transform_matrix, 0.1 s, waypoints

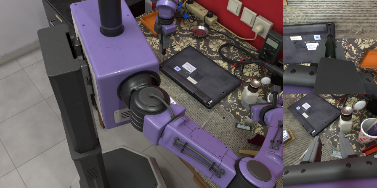R 512 -168 178, 20 79 -58, 97 -24 0, 42. L 338 262 165, -1 0 -100, -11 99 0, 23. Base. Camera -107 -685 1096, 21 59 -78, 94 -34 -1
right matrix: 0.140 0.971 0.196 0.512 0.558 -0.241 0.794 -0.168 0.818 -0.001 -0.575 0.178; gripper: 0.042
left matrix: -0.993 -0.114 -0.006 0.338 -0.114 0.994 -0.001 0.262 0.007 0.000 -1.000 0.165; gripper: 0.023
base: 0.000 0.000 0.000

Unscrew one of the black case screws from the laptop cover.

right matrix: 0.140 0.971 0.196 0.511 0.558 -0.241 0.794 -0.168 0.818 -0.002 -0.575 0.179
left matrix: -0.659 0.752 0.001 0.337 0.752 0.659 -0.002 0.268 -0.002 0.000 -1.000 0.165; gripper: 0.000
base: 0.000 0.000 -0.001
